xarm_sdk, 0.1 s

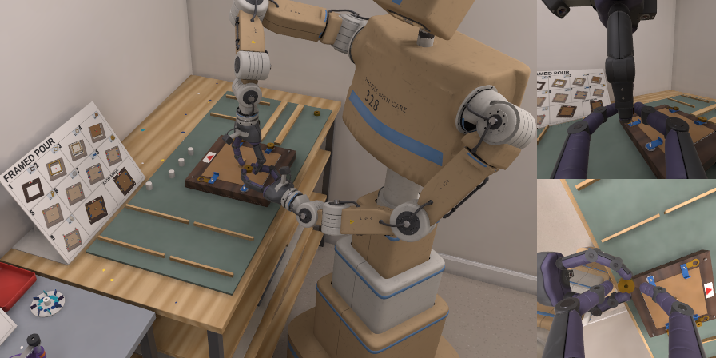R 381 -228 1006, 0 0 -100, 26 -97 0, 38, tips 0 -28 146, 0 27 146. L 379 -222 994, 27 -96 9, -96 -27 -1, 18, tips 0 17 146, 0 -18 147. Base. Camera 968 905 1937, -40 -69 -61, -87 50 1
right.set_servo_cartesian([380.6, -228.0, 1005.7, 179.9, 0.0, 15.0])
right.set_gripper_position(257)
right.move_thumb(0.0, -27.7, 145.7)
right.move_index(0.0, 27.0, 146.1)
left.set_servo_cartesian([378.5, -221.9, 993.5, -8.8, -85.0, 114.4])
left.set_gripper_position(124)
left.move_thumb(0.0, 17.4, 145.9)
left.move_index(0.0, -17.6, 146.5)
base.move(0.0, 0.0, 0.0)

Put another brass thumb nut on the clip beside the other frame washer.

right.set_servo_cartesian([380.4, -227.7, 1000.1, 180.0, -0.1, 15.0])
right.set_gripper_position(259)
right.move_thumb(0.0, -27.8, 145.7)
right.move_index(0.0, 27.4, 146.1)
left.set_servo_cartesian([378.4, -221.9, 993.7, -8.8, -85.0, 114.4])
left.set_gripper_position(24)
left.move_thumb(0.0, 4.0, 140.9)
left.move_index(0.0, 2.2, 138.7)
base.move(0.1, 0.0, 0.0)
